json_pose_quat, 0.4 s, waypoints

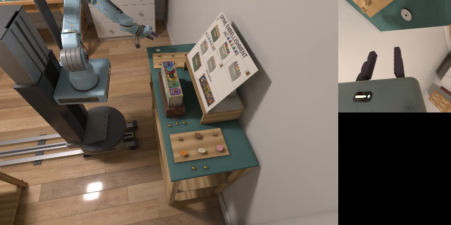R 479 280 894, 78 12 -61, -59 44 -68, 41. Base. Camera 459 -832 1670, 8 55 -83, 99 -9 4
{"arm": {"position": [0.479, 0.280, 0.894], "rotation": [0.399, -0.496, 0.748, -0.188], "gripper": 0.041}, "base": [0.000, 0.000, 0.000]}

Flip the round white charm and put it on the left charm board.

{"arm": {"position": [0.474, 0.274, 0.894], "rotation": [0.321, -0.650, 0.637, -0.261]}}
